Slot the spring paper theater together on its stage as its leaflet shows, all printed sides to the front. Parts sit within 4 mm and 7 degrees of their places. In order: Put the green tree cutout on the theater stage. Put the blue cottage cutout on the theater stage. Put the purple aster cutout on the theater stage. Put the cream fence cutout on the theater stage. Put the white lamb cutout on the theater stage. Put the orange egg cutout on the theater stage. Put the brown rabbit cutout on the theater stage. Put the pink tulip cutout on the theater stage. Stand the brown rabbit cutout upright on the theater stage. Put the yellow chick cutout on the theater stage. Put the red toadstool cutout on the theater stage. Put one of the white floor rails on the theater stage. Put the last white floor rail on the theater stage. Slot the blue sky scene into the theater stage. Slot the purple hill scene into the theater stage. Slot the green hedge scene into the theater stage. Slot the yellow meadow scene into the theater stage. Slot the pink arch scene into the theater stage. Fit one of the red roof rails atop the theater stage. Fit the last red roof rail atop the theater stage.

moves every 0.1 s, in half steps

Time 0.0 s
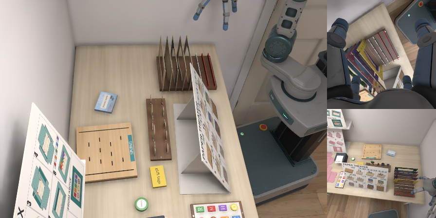C553 R568732556500600500537500407160t500407658i593500658m500593658r407500658e635676532

Rt500501500i499500500m500499500r501500500
Rt500512500i488500500m500488500r512500500
R500502500e505500516
Rt500511500i489500500m500489500r511500500e505500520
Rt500510499i490500499m500490499r510500499
Rt500511500i489500500m500489500r511500500
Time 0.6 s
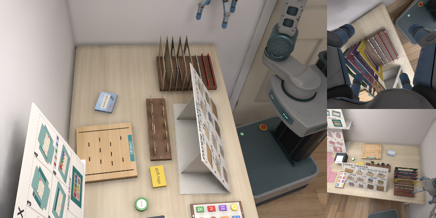C553 R568732556500600500537500407139t500421658i580500658m500580658r420500658e635676534

Rt500511500i489500500m500489500r511500500
Rt500512500i489500500m500489500r511500500
Rt500511500i489500500m500489500r511500500
Rt500511500i489500500m500489500r511500500
R500490500t500512500i489500500m500489500r511500500e500490502
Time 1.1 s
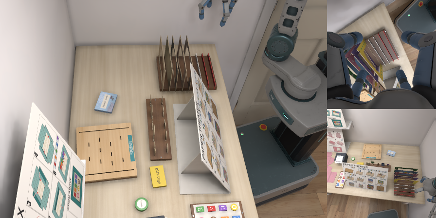C553 R568732556500600500537500407108t500438658i565500658m500565658r435500658e636676534

R500474500t500512500i489500500m500489500r511500500e500474502
R500456500t500512500i489500500m500489500r511500500e500460498
R500448500t500512500i488500500m500488500r512500500e500456498
R500448498t500512500i488500500m500488500r512500500e500456498
R500454500t500513500i487500500m500487500r513500500e500456500
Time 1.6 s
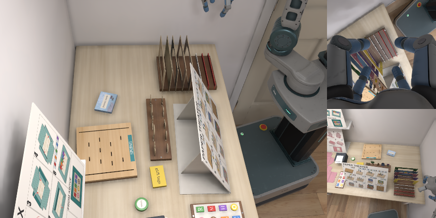C553 R568721556500600500537500407071t500458658i547500658m500547658r453500658e636666534

R500468500t500513500i487500500m500487500r513500500e498460504
R500486500t500513500i487500500m500487500r513500500e498478504
Rt500513500i487500500m500487500r513500500
Rt500506499i487500499m500487499r513500499
R500500500i494500499m500494499r506500499
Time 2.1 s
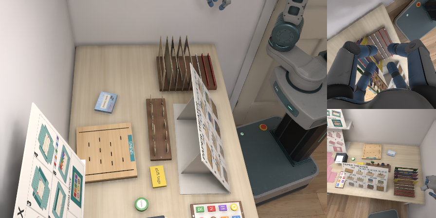C553 R568717556500600500537500407033t500476658i529500658m500529658r471500658e636661534

Rt500509497i487500495m500487495r513500495
Rt500501500i499500500m500499500r501500500
Rt500504498i492500497m500492497r508500497
Rt500497501i503500502m500503502r497500502 B501500505
Rt500503500i496500499m500496499r504500499 B502500515
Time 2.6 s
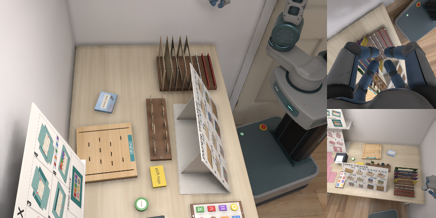C553 R568717556500600500537500407022t500480656i521500656m500521656r479500656e635661534

Rt500510496i486500493m500486493r514500493 B503500530
Rt500517491i476500486m500476486r524500486 B505500544
R500498496t500496502i504500503m500504503r496500503 B506500555
R498500496 B507500563
Rr489500506 B508501569
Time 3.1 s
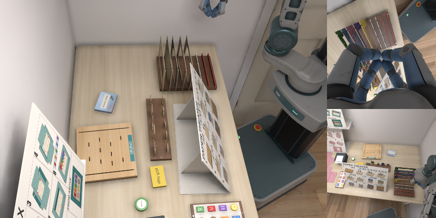C553 R559717534500600500553500415014t500483656i516500655m500516655r484500655e629661525

B509501573
B509501574
R500498498 B509501572
B508501568
R500500500 B507500561
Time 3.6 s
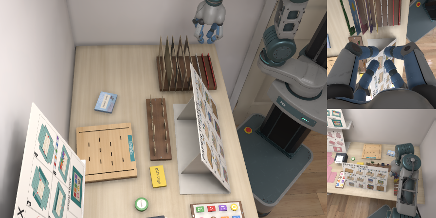C553 R551717497500600500574500433023t500479658i521500658m500521658r479500657e621661507

B506500551
R501500503 B505500540
B504500527
R501500503 B502500513
B504500502
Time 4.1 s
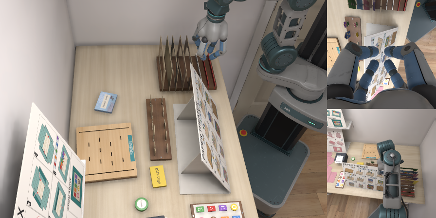C553 R551717479500600500582500443023t500479658i521500658m500521658r479500657e619661499

B514500499
R498502499 B526500499
B538500499
B548500499
B555500500
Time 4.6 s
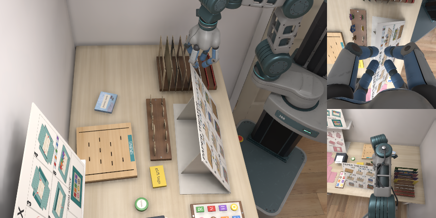C553 R544717469500600500582500443023t500479658i521500658m500521658r479500657e610661486

B560500500
B563500500
B563500500
B560500501
B554500500
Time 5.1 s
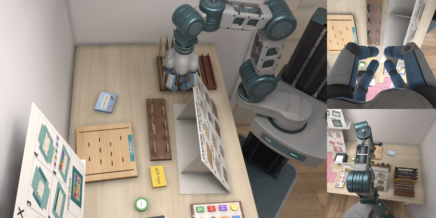C553 R525717442500600500582500443023t500479658i521500658m500521658r479500657e591661458

B545500500
B535500500
B523500500
B511500500
B503500495
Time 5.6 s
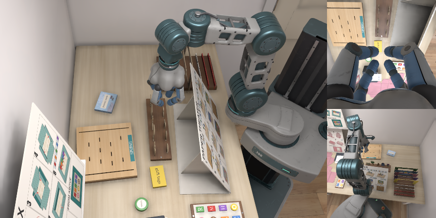C553 R513717425500600500582500443023t500479658i521500658m500521658r479500657e582661444

B502500483
B504500467
R497502501 B505500453
B507500443
B508500435
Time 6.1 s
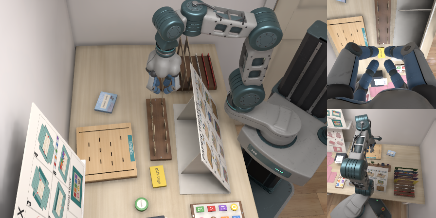C553 R511717440500600500574500433023t500479658i521500658m500521658r479500657e580661450

B509499429
B509499426
R501500502 B509499427
B509499431
B508499438
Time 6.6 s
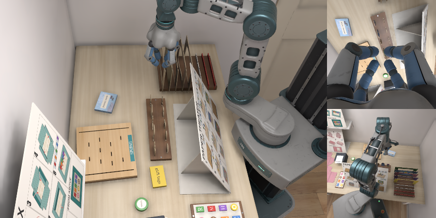C553 R511717470500600500553500415023t500479658i521500658m500521658r479500657e581661461

B507500448
B505500459
R500498498 B504500472
R500498498 B502500486
R498498496
